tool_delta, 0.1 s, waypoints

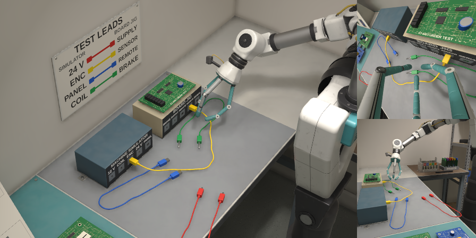R 94 1324 1517, -52 79 -33, 52 60 61, 30, tips 0 -22 200, 18 11 199, -19 11 199. Base. Camera 1407, 1 66 75, 100 -1 0

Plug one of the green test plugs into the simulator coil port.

R494494507500474474502t500500500i501500500m500499500 B500500500
